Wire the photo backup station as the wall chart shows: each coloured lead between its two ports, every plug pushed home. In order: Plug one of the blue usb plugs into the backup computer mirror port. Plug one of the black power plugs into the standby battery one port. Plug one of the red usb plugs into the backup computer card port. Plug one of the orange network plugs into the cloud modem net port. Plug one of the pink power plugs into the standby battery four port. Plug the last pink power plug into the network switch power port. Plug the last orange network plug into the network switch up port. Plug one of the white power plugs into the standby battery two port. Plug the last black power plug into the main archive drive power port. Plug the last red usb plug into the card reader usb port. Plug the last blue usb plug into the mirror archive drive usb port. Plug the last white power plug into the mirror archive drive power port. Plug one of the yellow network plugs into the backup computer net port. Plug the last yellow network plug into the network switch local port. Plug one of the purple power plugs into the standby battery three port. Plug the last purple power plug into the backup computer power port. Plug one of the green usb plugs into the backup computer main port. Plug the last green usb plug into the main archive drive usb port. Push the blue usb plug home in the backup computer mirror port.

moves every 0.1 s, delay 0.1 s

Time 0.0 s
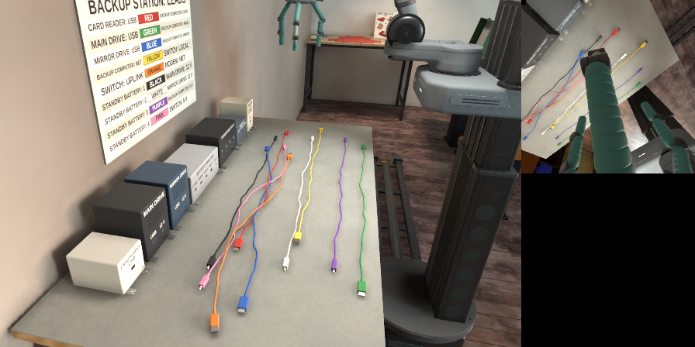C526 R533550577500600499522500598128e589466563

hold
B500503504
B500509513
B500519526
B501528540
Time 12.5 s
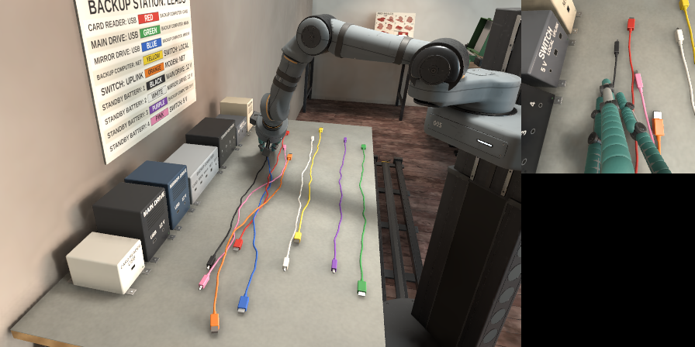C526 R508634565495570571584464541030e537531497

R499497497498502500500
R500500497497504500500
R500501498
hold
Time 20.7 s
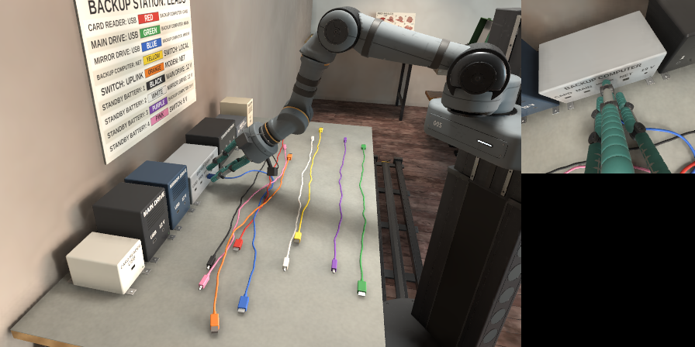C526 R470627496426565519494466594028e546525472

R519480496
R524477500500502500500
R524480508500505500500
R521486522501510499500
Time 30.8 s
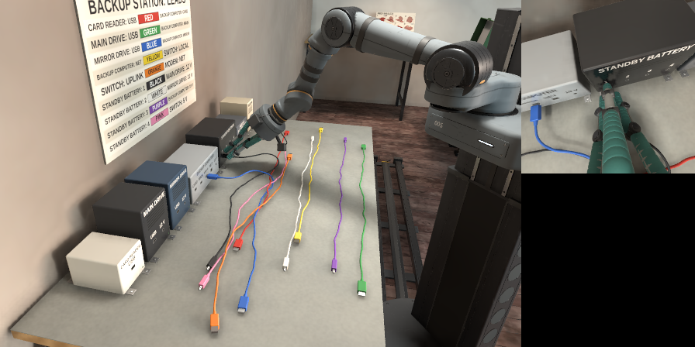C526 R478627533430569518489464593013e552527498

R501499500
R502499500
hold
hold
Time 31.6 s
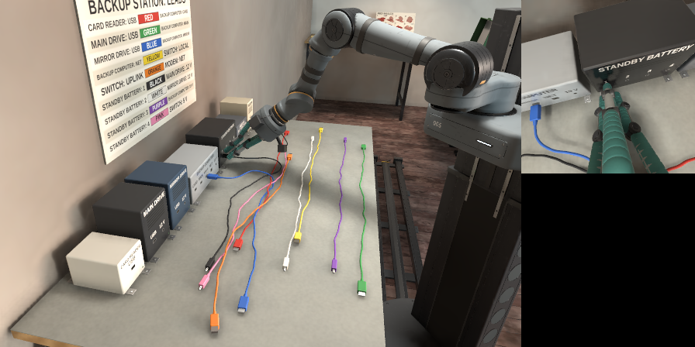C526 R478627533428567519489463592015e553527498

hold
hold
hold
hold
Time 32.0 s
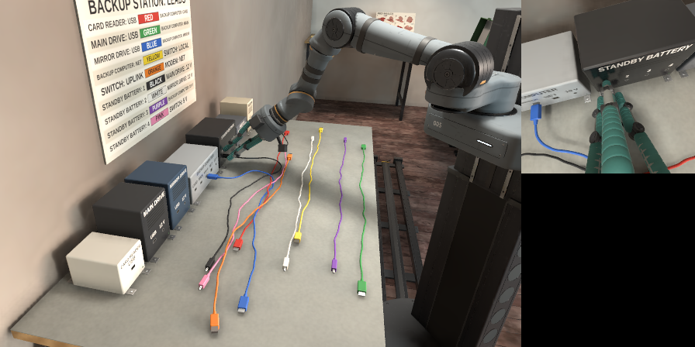C526 R478627533428567519489463592024e553527498

R510490498500500500506e509491497
R520480496
R525476498500502501500
R524480504500505501500
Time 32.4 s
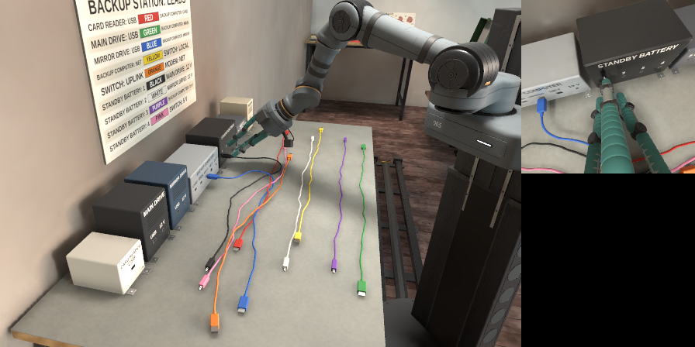C526 R484621532428567519490463592030e557522497

R519487514501510502500
R516492522502515503500
R516496527502517504500
R515497530502518504500
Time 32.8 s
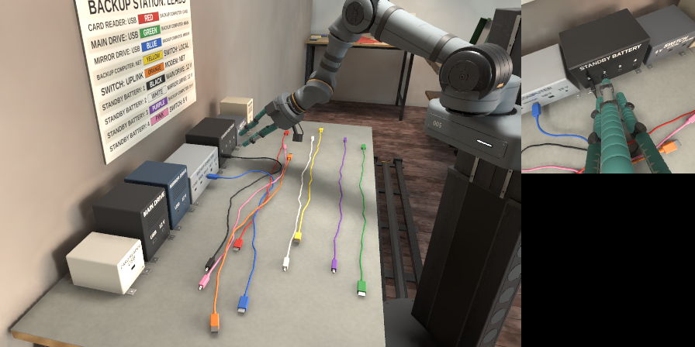C526 R492616539430564532507461592030e564518493

R514498532502519504500
R515499531503520503500
R516499531503520503500
R515498530502520502500
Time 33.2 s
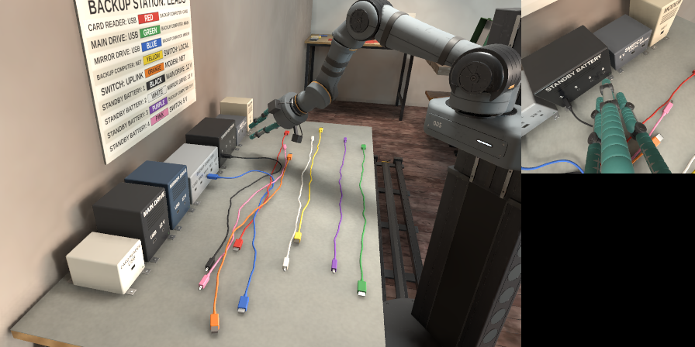C526 R498615552438559552534460585030e566521491

R516499532502520501500
R515500532502520501500
R516501531502520501500
R516500530501520500500
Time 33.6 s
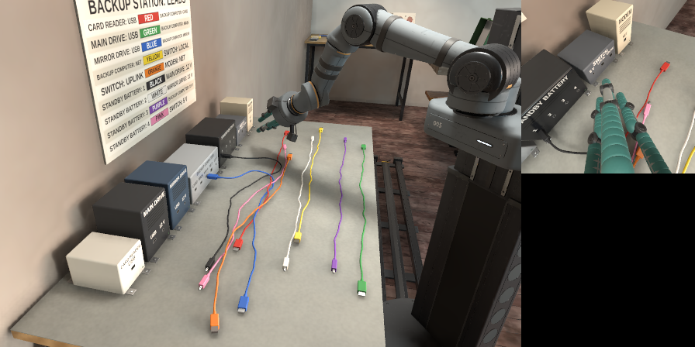C526 R505615566454556569557459571030e563524491

R516500529500520500500
R515500528499520500500
R515500528499520499500
R515500529499519499500
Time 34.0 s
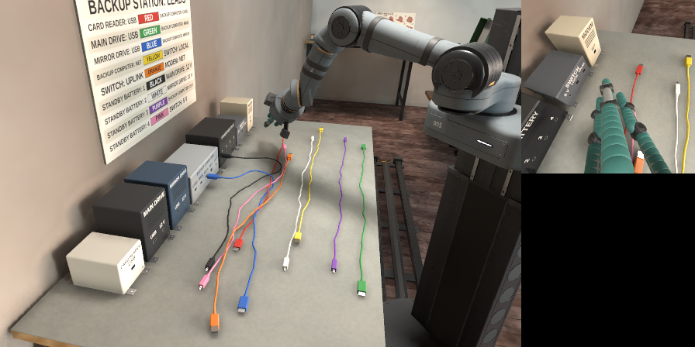C526 R512615578476556579576459551030e556526495

R516502528498519499500
R516503528498519500500
R516507528497519500500
R517510529495519500500
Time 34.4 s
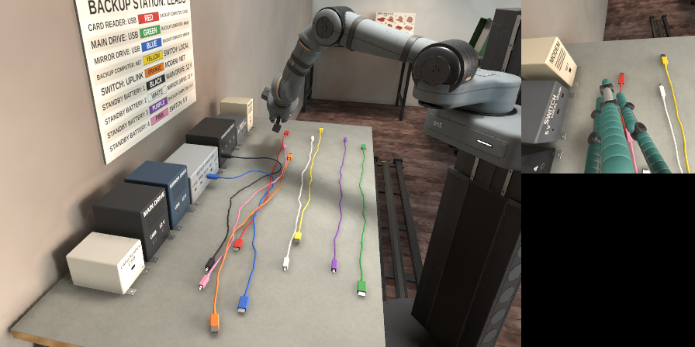C526 R519616590500559581587460529030e548527503

R517513530494518501500
R516515528495517501500
R513512522496514501500
R509509515496511501500
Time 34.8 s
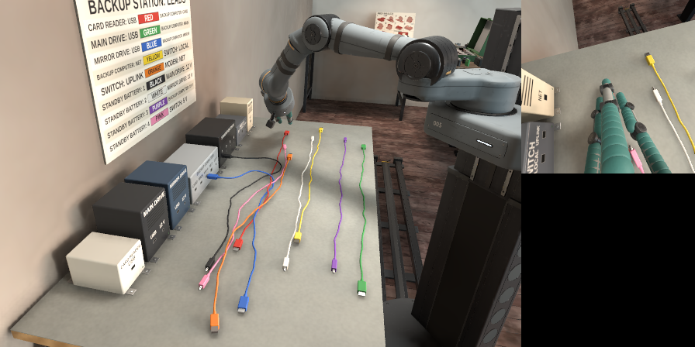C526 R526621603521565573592462508030e543532518

R505505508
R502502504
R500500500500500501500
R500500500
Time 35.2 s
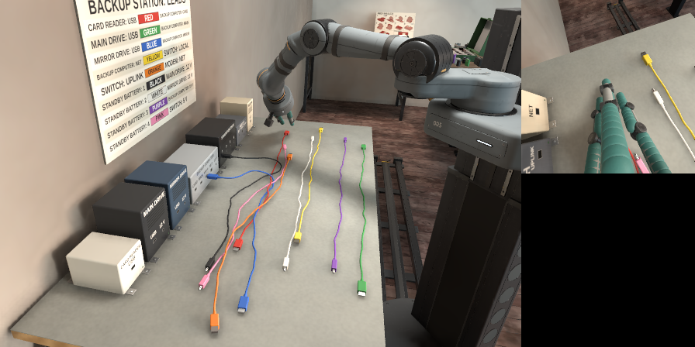C526 R528623606525567570593462503030e542536524

hold
hold
R499510501500499500500
R497520501
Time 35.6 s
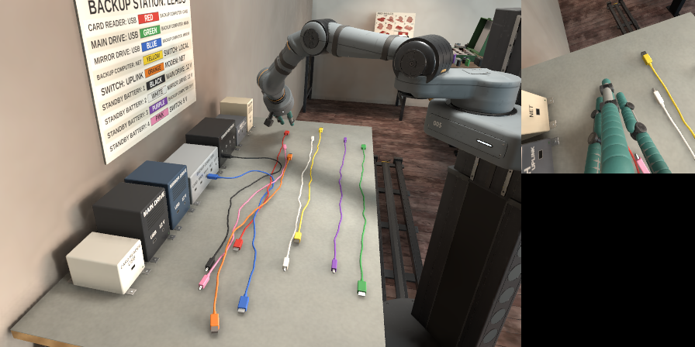C526 R528624606525567570593463503030e543536524

R497522502501499500500
R497518501
R499513500500499501500
R500509500
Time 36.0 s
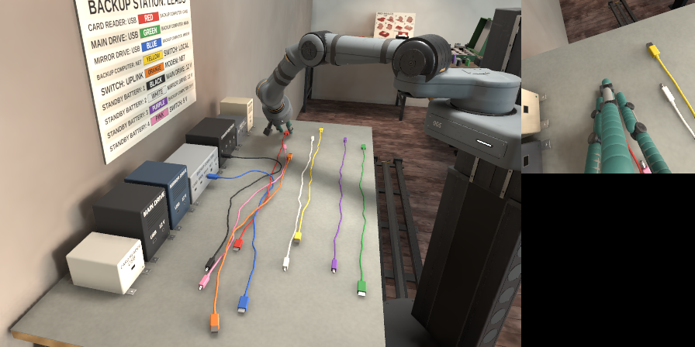C526 R527632607524567570593463503030e542543525

hold
hold
R499502500500499500490
R499503500500500500490
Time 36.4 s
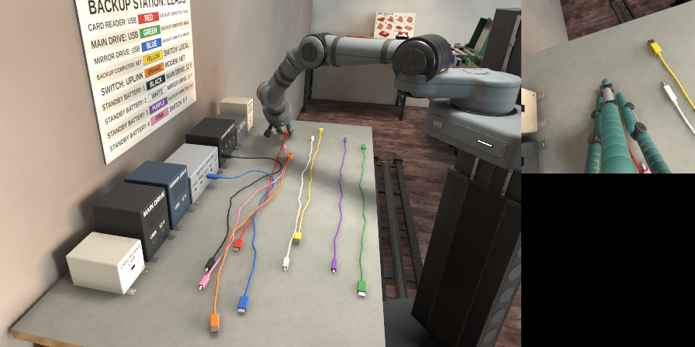C526 R527634607524567570593463504030e542545525

R499503500500500500490
R500503501500500500490
R500502501500500500490
R500501501500500500490
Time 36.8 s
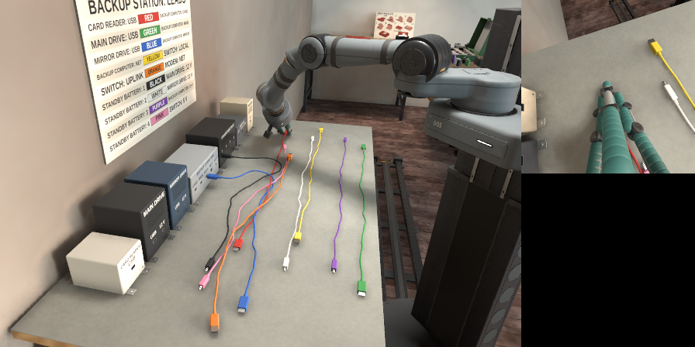C526 R527634606524567571593463504021e542545525

R500501501500500500490
hold
hold
R500488499500499500500e502490494
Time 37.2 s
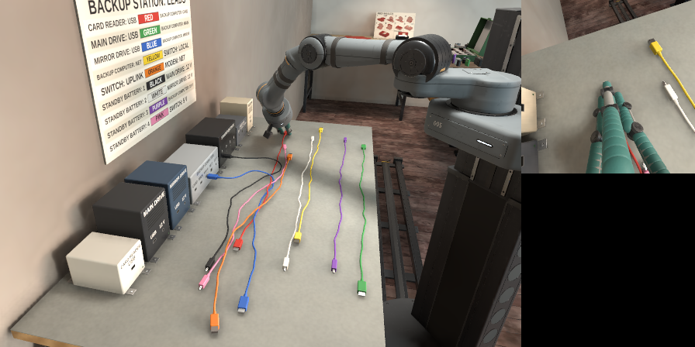C526 R527634607524567571593463504020e542546525

R499475498501497500500
R496471494503493500500
R494474490506490499500
R492479487508487498500
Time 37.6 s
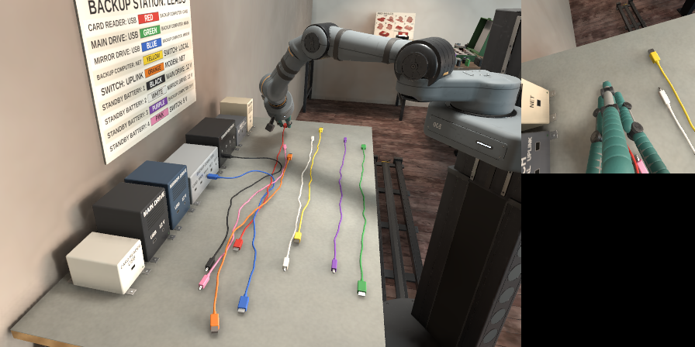C526 R526625605518565574592463510020e543538522

R490483485509485498500
R489484483509484499500
R489485483508483499500
R489489482507483500500
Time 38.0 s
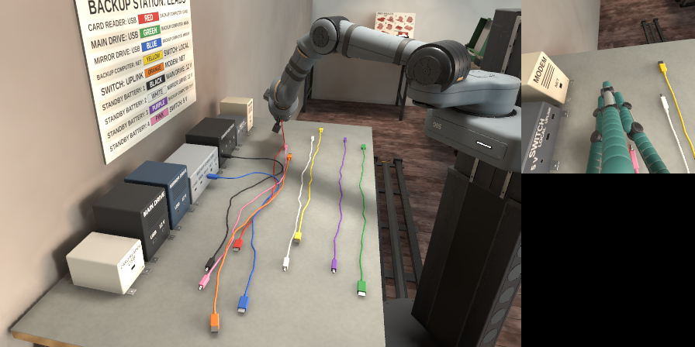C526 R521617598500554584587459526020e547533510

R489493481506482500500
R488496479505482500500
R488498479504482501500
R487499479504481501500e525506488
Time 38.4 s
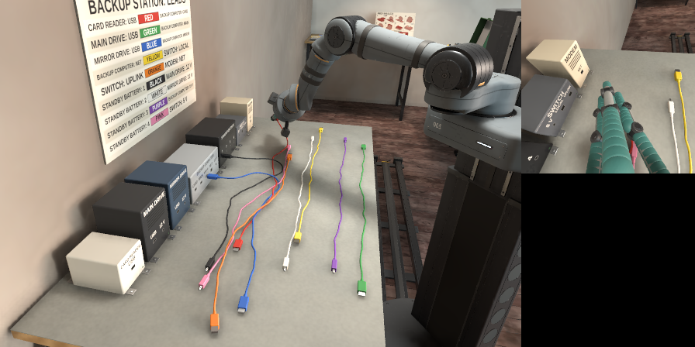C526 R516614589477547585578456545020e556532501

R488500478503480501500
R488499477502481501500
R488501477502481501500
R487501477501481500500
